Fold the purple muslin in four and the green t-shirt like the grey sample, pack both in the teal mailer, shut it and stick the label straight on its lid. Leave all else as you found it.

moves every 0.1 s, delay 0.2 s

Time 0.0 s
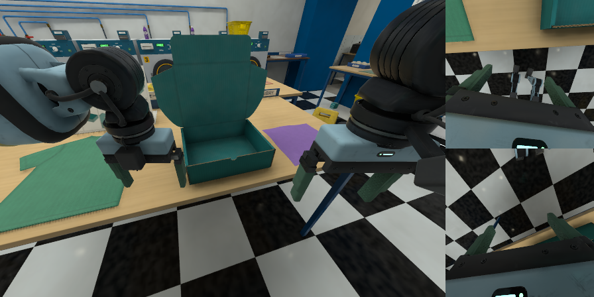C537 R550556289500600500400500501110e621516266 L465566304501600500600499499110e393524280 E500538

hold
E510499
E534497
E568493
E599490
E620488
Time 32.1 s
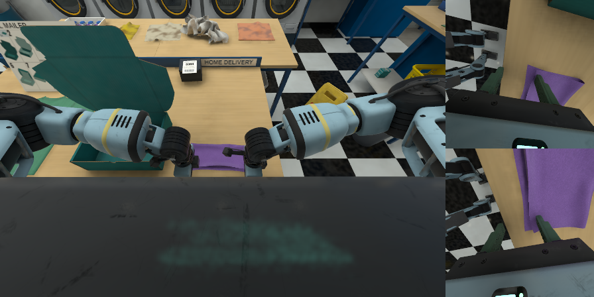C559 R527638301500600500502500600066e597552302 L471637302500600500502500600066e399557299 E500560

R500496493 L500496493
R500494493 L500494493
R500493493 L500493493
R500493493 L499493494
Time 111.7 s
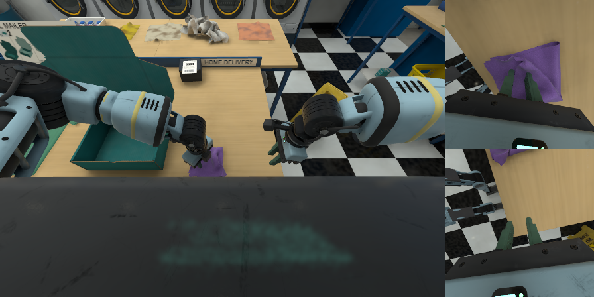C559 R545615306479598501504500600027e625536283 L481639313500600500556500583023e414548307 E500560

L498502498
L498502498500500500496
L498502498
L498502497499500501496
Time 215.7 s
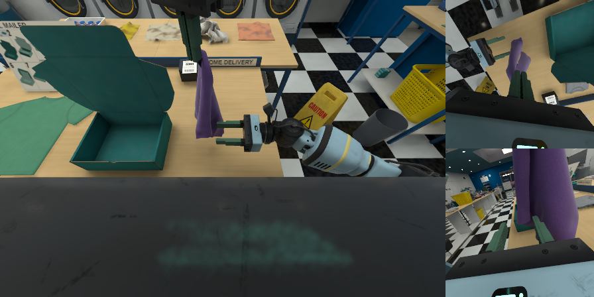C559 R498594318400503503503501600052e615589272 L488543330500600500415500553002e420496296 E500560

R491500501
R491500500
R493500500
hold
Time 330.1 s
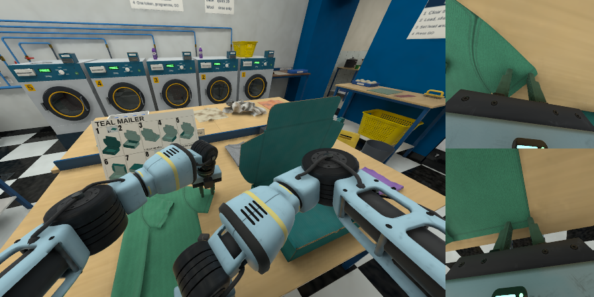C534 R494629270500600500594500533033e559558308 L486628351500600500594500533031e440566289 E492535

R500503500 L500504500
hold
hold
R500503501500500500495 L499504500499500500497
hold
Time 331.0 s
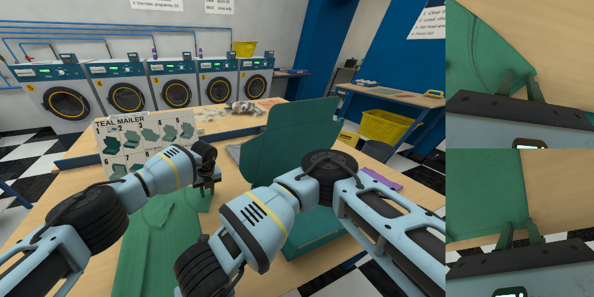C534 R493629270499600500594501533028e559558308 L486629351500600500594500533028e441567289 E492535

R500503500500500500496 L499504500500499500495
hold
R501502501500500499496 L499503500500500501496
hold
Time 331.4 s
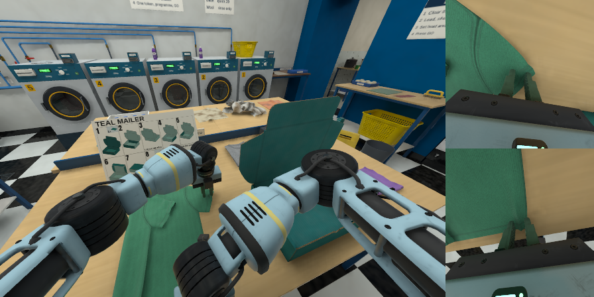C534 R493629270499600500594501533020e559559308 L486629351501600500594499533020e440567289 E492535

R501503501500500500495 L499504500499500500495
hold
R501502500500500500497 L500504499500500501497
L499504499500500501500
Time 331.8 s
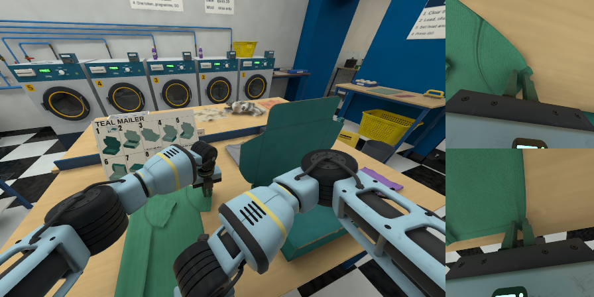C534 R494629270500600500594500533012e559558308 L486629351500600500594500533012e441567289 E492535

R500503500501500499497 L499504500500500500497
L499503500
hold
hold
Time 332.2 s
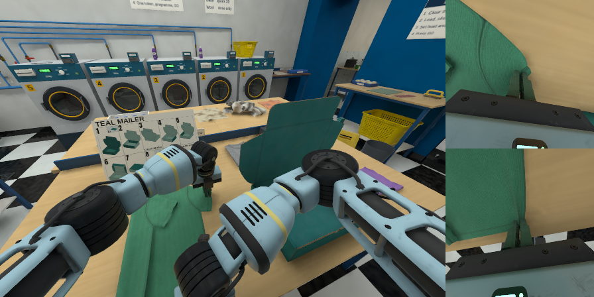C534 R493629270500600500594500533005e558558308 L486629351500600500594500533004e440567289 E492535

L499504500
hold
R501502501
hold
R500503500
hold
hold
hold
hold
hold
hold
hold
L499503500
hold
L499504500
R500502500
hold
hold
hold
R500503500
hold
hold
hold
hold
hold
hold
hold
R500502500
hold
hold
R500503500
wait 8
R500502500
hold
hold
R500503500
hold
hold
hold
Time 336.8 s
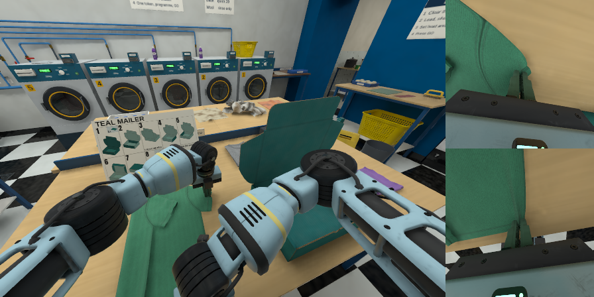C534 R493629270500600501594500533005e558558308 L486629351500600501594499533004e440567289 E492535

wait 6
R500501500 L499500500
R500499500 L499496500
R500497500 L499492500500500499500
R500496500 L499490499
R500495500500500499500 L498490499500500499500
R499495500 L498489500
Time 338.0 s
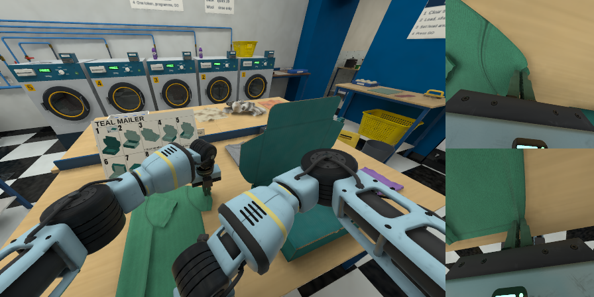C534 R494628270500600501594500533005e558558307 L485626351501600500594499533004e439566289 E492535

R499495500 L497488499500499499500
R499495499 L497488498500499498500
R499494499500500499500 L496487498500500498500
R499494499 L494486499500500498500
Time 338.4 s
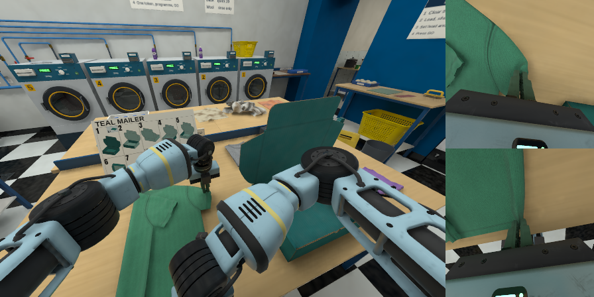C534 R493626270501600501594499533005e558557308 L484621350502600501594497534004e436564290 E492535

R498493500500500499500 L493485498501500498500
R497493499500500499500 L491485497501500498500
R497493499500500498500 L490484496500500498500
R497493499 L488485496500500498500
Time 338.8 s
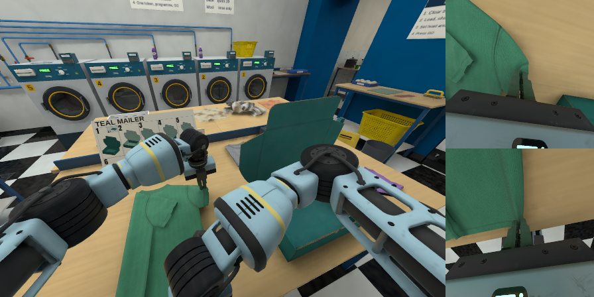C534 R493623270502600501594498533005e557555308 L482615349505600502594494533004e431562289 E492535

R496492498500500499500 L486485495501500498500
R495492498501500499500 L484484494501500497500
R495493498 L481484493501500497500
R495494498500500498500 L479486493500500497500
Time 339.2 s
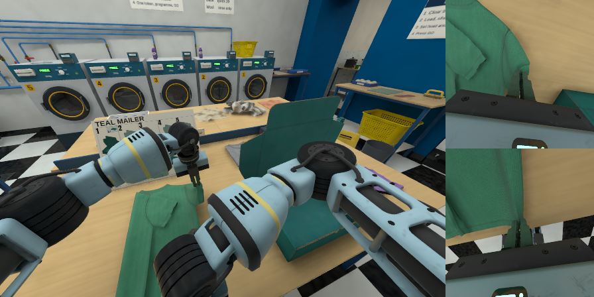C534 R491620269504600501594496533005e554553307 L476608347509600503594491533004e422560288 E492535

R494494498 L478489493500500497500
R493495498501500499500 L477490492501500497500
R494496497501500499500 L475493491501500497500
R493497497501500498500 L474495491501500497500
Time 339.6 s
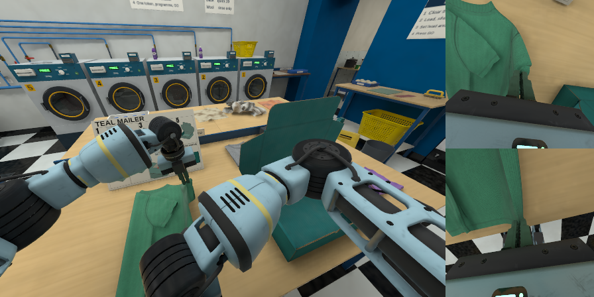C534 R488617269506600501594494533005e550551307 L467602344513599504593486533004e411558285 E492535

R493499498 L474498491500500497500
R493500498500499499500 L475500491500500497500
R494501498500500498500 L476503491501500498500
R493501497 L476505492501500498500
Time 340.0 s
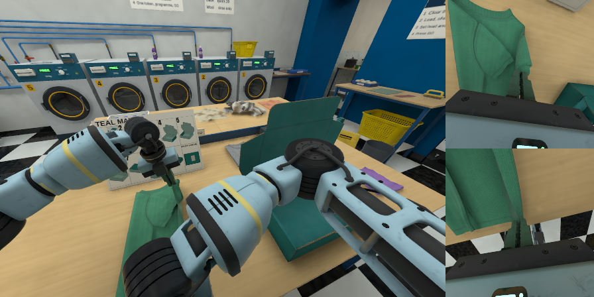C534 R486616267508600503594491533005e546550306 L456600340518598506593482533004e400559280 E492535

R494503497501500499500 L477507492501500497500
R494504498501500499500 L479510492500500497500
R495505498 L481512493500500497500
R496506499500500498500 L483512495501500497500
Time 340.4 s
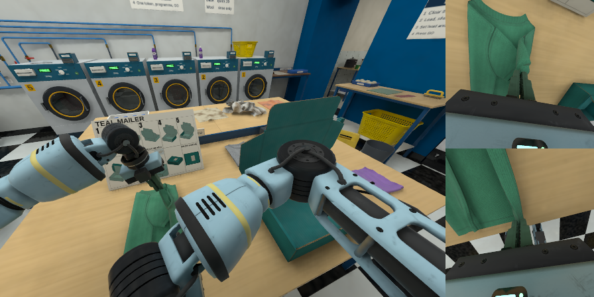C534 R483617267511599504594489533005e542551305 L445603337521597507592477533004e390561273 E492535

R496506499 L485514495501500498500
R496506498 L487514495501500498500
R497506499501500499500 L489515496501500498500
R498506499 L490515497501500498500
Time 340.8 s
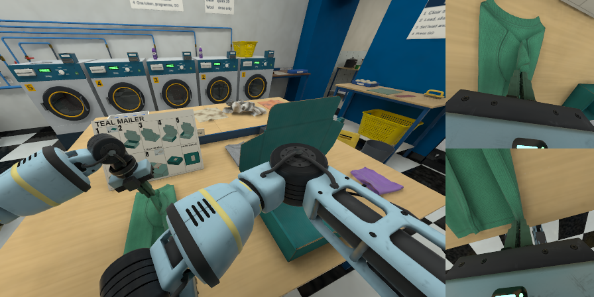C534 R481619266513599504593487533005e538552304 L439608334525596508591474532004e384564267 E492535

R498506499 L492514497500500498500
R498506500500500499500 L494513498500500498500
R499506500 L496513498501500498500
R499506500 L496513498
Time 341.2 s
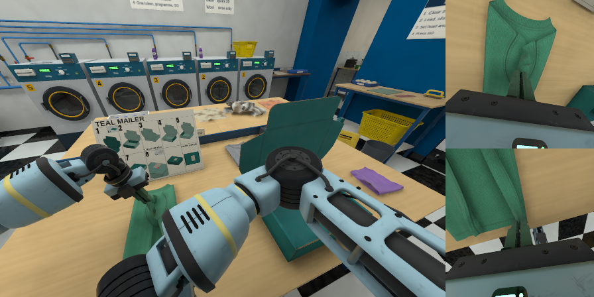C534 R480622265514599504593485533005e536553303 L434614333528596509590471532004e381567262 E492535

R499505499 L497511499500500499500
R499505499501500499500 L498510500500500499500
R500504500 L499510499501500499500
R500504500 L498510499501500499500
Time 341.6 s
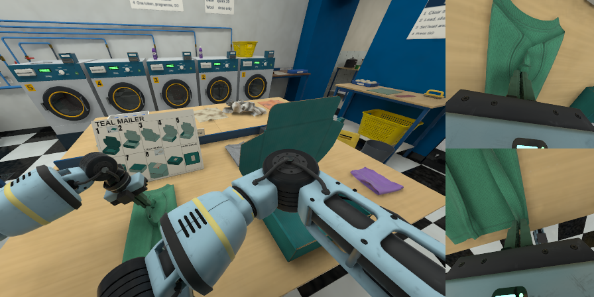C534 R479625265515599505593484533005e534555302 L433620333530595510589468532004e380570260 E492535

R500504500 L499510500
R500504500500500499500 L500509500500500499500
hold
R500501500
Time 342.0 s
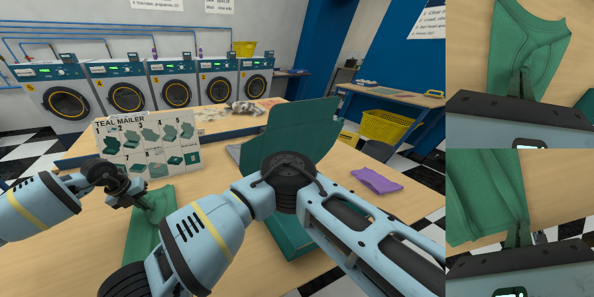C534 R479626265516599505593483533005e534556302 L432624332531594511589467531004e379572259 E492535

L500500500
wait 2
R497500499500500501500 L498500500498500504512
R495500498499500502511 L495499499497500509500
R495500498499500503500 L493499498497500510500
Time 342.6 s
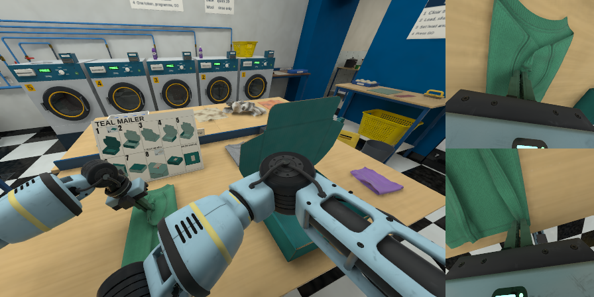C534 R479627265517598505593483533005e534556302 L432624332532594511589467532004e379572259 E492535

R495499499499500504500 L491500497497500509500
R493499498498500505500 L490501496497500508500
R490500496498500505500 L489500496498500507500
R488501495498500504500 L488500496498500506500
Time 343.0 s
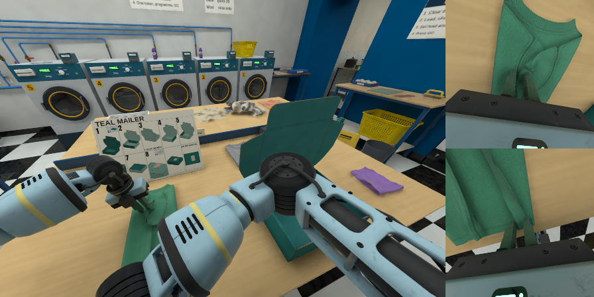C534 R477626265512599504594487533016e534557302 L430624331519598506592480533016e381570261 E492535

R487501495499500504500 L488500495498500505500
R487500496499500504500 L487500495498500504500
R487500495499500503500 L488500496
R487500495499500502500e491499496 L488499497499500502500
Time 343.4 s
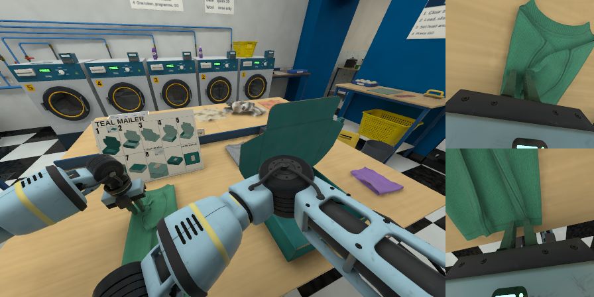C534 R472627263506600502594494533016e533558301 L425625329510599503594489533016e380569262 E492535

R487500495499500502500 L489498496499500502500
R488498496499500502500 L489495496499500502500
R487496495499500502503 L490492496500500502503
R488492495500500502503 L491486497500500503500
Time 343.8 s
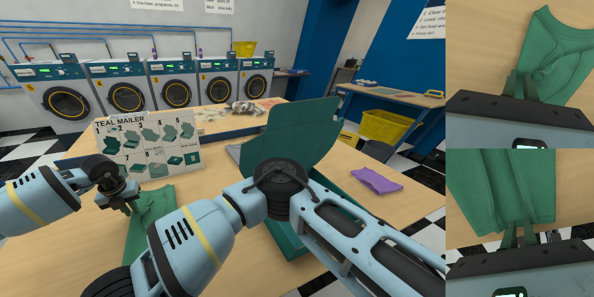C534 R467627261502600500594498533016e530558300 L420624328507600502594493534016e379568260 E492535

R490486496500500501504 L493481498499500503503
R495477498 L494474501499500502500
R499470500500500500504 L495471504499500502504
R505464502 L496470505499500502500
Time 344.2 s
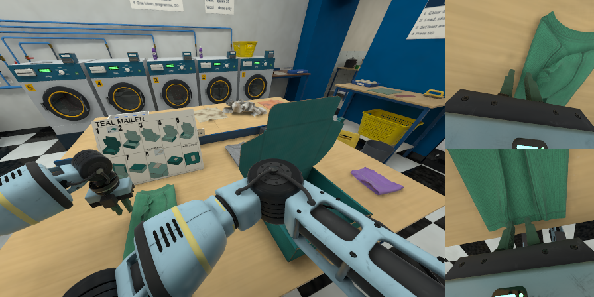C534 R461622259500600499594500533022e526556298 L415617327503600501594497534022e377564259 E492535

R510464504 L498473505499500502500
R507478503 L499483503
R502493501
hold
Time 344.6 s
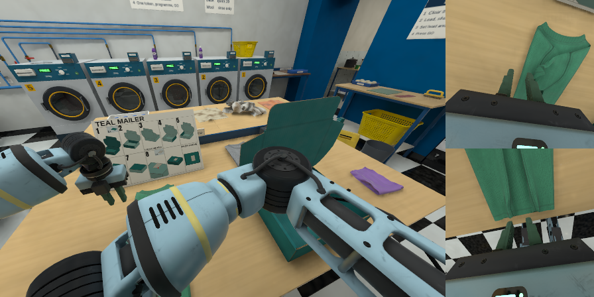C534 R464607260499600500594501533026e529549300 L414605329500600500594500534026e378559262 E492535

hold
L510504502499500502504
R501500500 L520508504498500505511
L527512505498501507500
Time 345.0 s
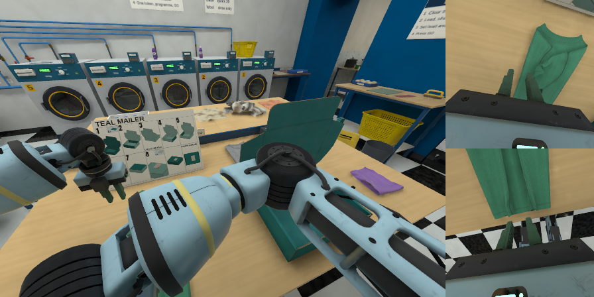C534 R464607260500600499594500533026e529549300 L414605328500600500594500534026e378559262 E492535

L530515505497500508509
L530519505497500510500
L528521505497500511504
L517522503497500509500
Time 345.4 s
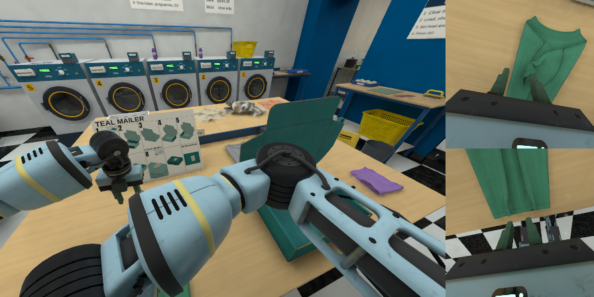C534 R464607260500600500594500533026e529549300 L426611331489599495594512533046e389561272 E492535

L508522501498500506500
L502519500499500503500
L501516500
L500513500
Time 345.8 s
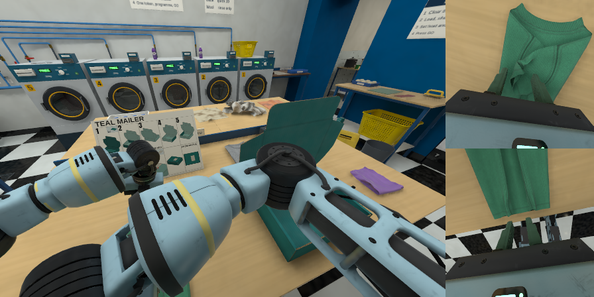C534 R464607260500600500594500533026e529549300 L432619332478597492592524533050e396564277 E492535

L500511500
hold
L500502500
hold
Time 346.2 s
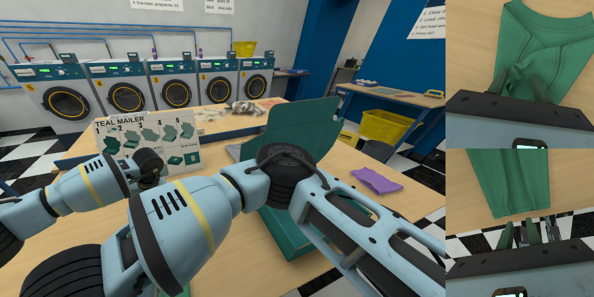C534 R464607260500600500594500533026e529549300 L433625332477597491591525532050e398567277 E492535

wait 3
L496498499
L492497497
L490497497
L489498496
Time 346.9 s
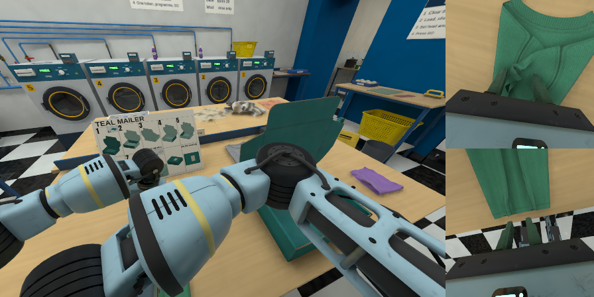C534 R464607260500600499594500533026e529549300 L431625331477597492591524532050e396566276 E492535

L489498496
L489498496
L488497496
L488497496
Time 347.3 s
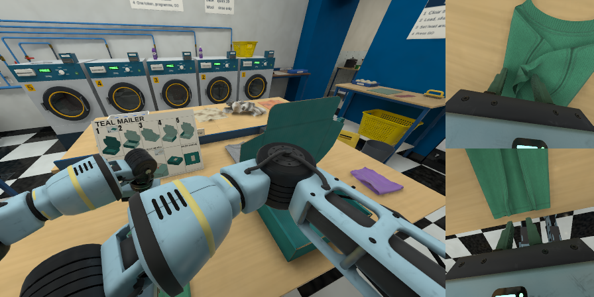C534 R464607260500600500594500533026e529549300 L427624330477597492591524532050e392566273 E492535

L488499496
L488500496
L488501496
L488502496
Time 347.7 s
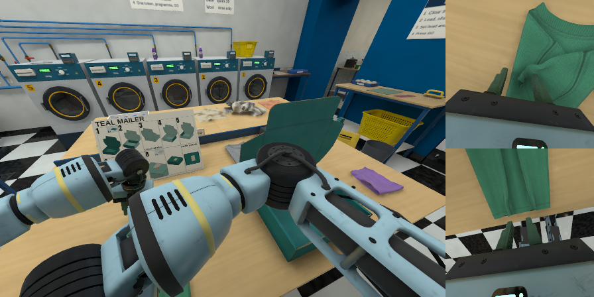C534 R464607260500600500594500533026e529549300 L422623328477597492591524532050e389565271 E492535

L488503496
L488502496
L488501495
L488501495
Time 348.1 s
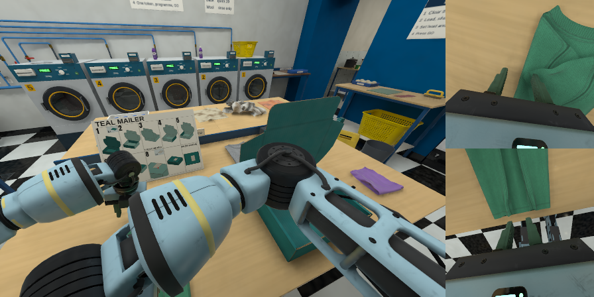C534 R464607260500600500594500533026e529549300 L417624326477597492591524532050e386565268 E492535

L489499496
L489496496
L491490497
L493483498
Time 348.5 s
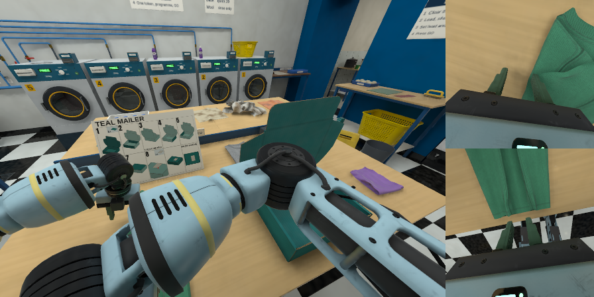C534 R464607260500600500594500533026e529549300 L412624324477597492591524532050e382564265 E492535

L496476499
L499473500
L502471501
L504473502e501484504
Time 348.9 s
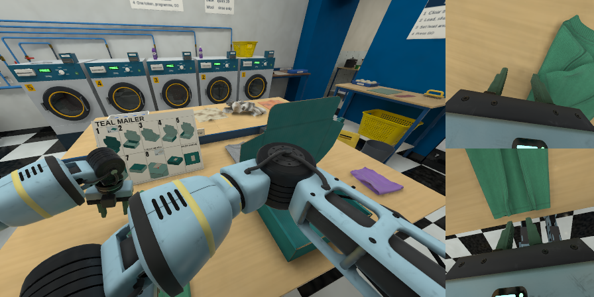C534 R464607260500600500594500533026e529549300 L409616323477597492591524532050e380560264 E492535

L504483501e501486504
L501495500
hold
hold
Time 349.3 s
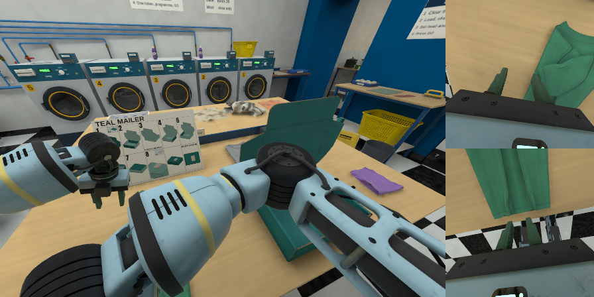C534 R464607260500600500594500533026e529549300 L410607324477597492591524532050e380556265 E492535

hold
hold
R506499502500498500500 L502499499500498499500
R511498505500496501500 L504498497501496498500
R514497506500495502500 L506497496501495498500
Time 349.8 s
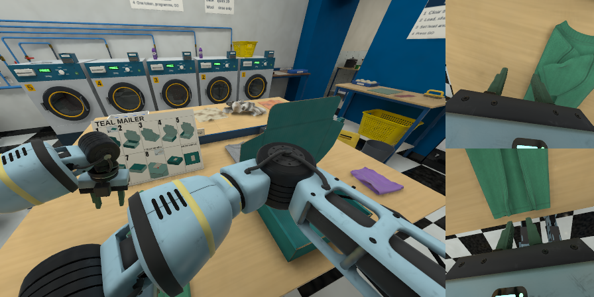C534 R464606260500600500594500534026e530549300 L410606324477597492591524533050e380555265 E492535

R515498506500495502500 L506497496501494498500
R517498507500494502500 L507497496502493498500
R517497507500493502500 L508498496502492497497
R519497508500493502500 L509498495502492497500
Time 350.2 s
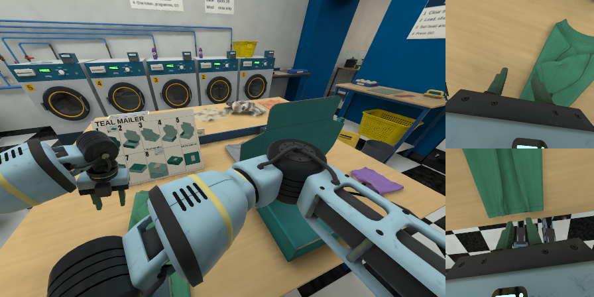C534 R470606262498600500592502540026e536549303 L412605322480598492589521539050e380555264 E492535

R521497509500493502503 L511497494502491497500
R523497510500492502500 L513497494502490496500
R523497511501491502500 L514497493502490496500
R524497512501490503500e534496505 L515497492502489496500
